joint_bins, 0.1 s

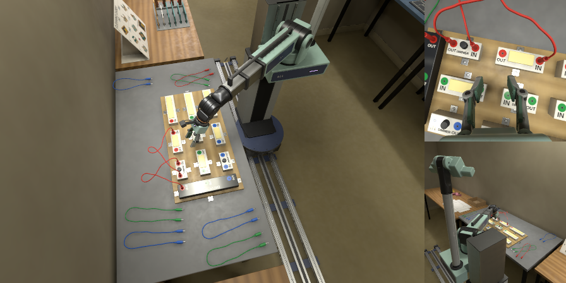R joints 57 87 86 83 -10 -60 22, 419 -632 107, 12 -46 -88, -97 -24 -1, 49. Torso joints 705. Base. Camera 1033 -663 1096, -50 12 -86, 22 98 0

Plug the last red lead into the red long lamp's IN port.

134 129 124 124 133 119 121 130 128 128 128 128
